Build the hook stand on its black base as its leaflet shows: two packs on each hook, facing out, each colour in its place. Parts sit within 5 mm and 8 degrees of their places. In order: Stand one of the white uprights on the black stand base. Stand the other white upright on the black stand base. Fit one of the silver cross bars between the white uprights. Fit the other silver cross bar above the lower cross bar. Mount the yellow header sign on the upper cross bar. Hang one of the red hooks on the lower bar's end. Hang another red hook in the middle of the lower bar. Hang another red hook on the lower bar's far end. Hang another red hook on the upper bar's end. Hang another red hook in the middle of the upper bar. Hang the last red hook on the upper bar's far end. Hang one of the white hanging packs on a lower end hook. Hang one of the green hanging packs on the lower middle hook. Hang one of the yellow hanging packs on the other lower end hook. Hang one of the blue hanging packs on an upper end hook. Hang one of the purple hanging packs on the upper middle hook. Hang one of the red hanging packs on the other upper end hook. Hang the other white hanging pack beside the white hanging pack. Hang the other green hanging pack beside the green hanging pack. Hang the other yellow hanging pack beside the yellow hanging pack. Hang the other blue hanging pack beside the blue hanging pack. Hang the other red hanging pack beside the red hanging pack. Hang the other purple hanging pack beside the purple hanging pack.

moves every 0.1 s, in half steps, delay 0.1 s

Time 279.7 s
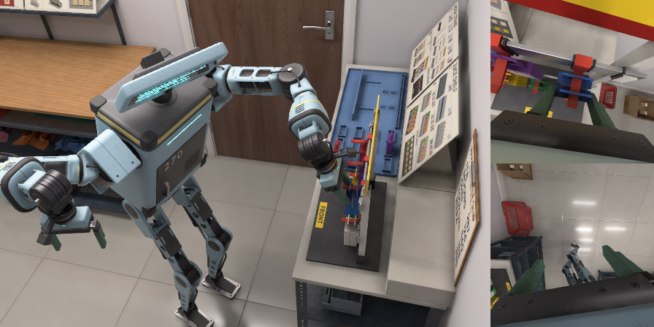C545 R365761445500600499400500502110e304728486 L551804508550586487472502404058e516753591

hold
hold
hold
hold
hold
L478482507
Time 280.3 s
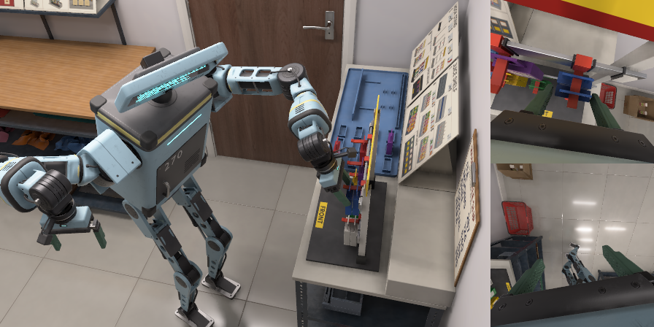C545 R365761445500600499400500502110e304728486 L551804508550586487472502404070e516753591

L455464514
L431460522e501468522
L415472527e500466523
L420484533
L435494540
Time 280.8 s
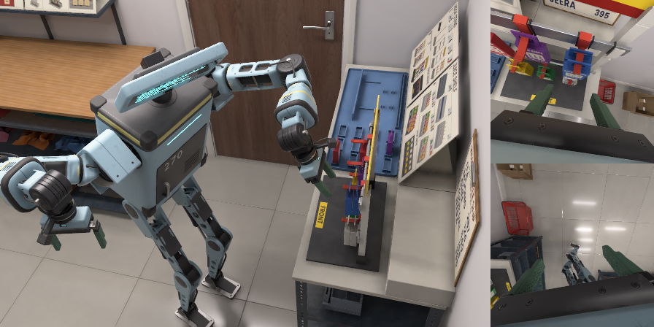C545 R365761445500600499400500502110e304728486 L535797513550586487472501404070e516747596

L464508552
L494518568500502503500
L515530586e524510585
L524536597e521516594
L525538602501500502500e516518601
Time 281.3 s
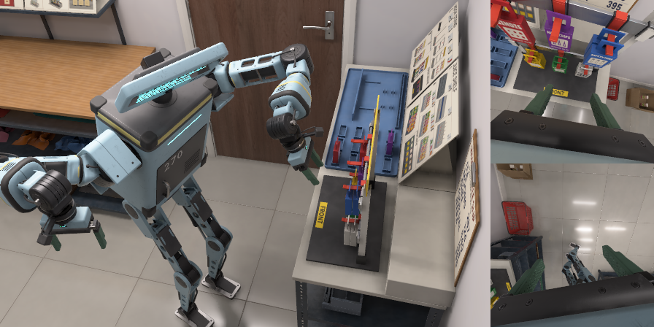C545 R365762445500600499400500502110e304728486 L530801531549586486471501404070e520747610

L526538603
L527538602
L527538602501500502500
L527538602
L527538602e479528604
